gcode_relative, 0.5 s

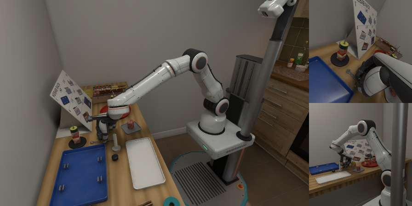R 735 -87 873, 17 2 -99, 11 -99 0, 15, tips 21 48 176, 34 83 178, 9 85 177, -14 58 85, -30 58 76. Base. Camera 768 667 1481, -36 -80 -48, -91 41 0

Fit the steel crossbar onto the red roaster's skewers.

G91 G1 X-1.1 Y-3.1 Z34.4 A0.0 B0.2 C1.5 S0.1
M100 (thumb) -0.1 1.7 -0.8
M100 (middle) -1.0 -0.8 0.0
M100 (ring) -0.5 2.3 -3.6
M100 (little) -0.9 1.8 -2.4
